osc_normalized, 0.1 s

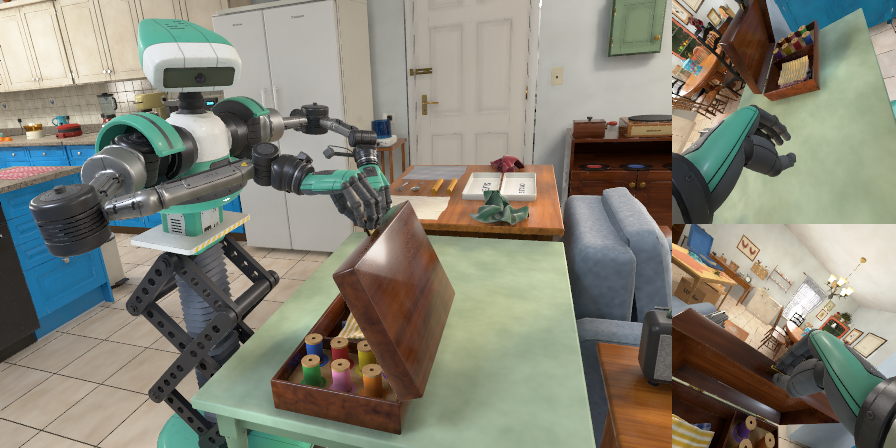R 563 -229 295, 54 -1 -84, 84 -1 54, 1, tips 15 35 124, 20 51 126, 4 52 124, -12 53 121, -27 49 109. L 426 173 168, -1 0 -100, -50 87 0, 20, tips 15 -29 125, 21 -65 125, 4 -65 125, -13 -65 122, -27 -67 109. Base. Camera 810 -987 564, -37 87 -32, 93 36 -9

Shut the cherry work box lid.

[-0.031, 0.003, -0.009, 0.006, -0.037, 0.010, 1.00, 0.000, 0.000, 0.000, 0.000, 0.000, 0.000, 0.000, 0.000, 0.000, 0.000, 0.000, 0.000, 0.000, 0.000, 0.000, 0.000, 0.000, 0.000, 0.000, 0.000, 0.000, 0.57, 0.000, 0.000, 0.000, 0.000, 0.000, 0.000, 0.000, 0.000, 0.000, 0.000, 0.000, 0.000, 0.000, 0.000, 0.000, 0.000, 0.000, 0.000]
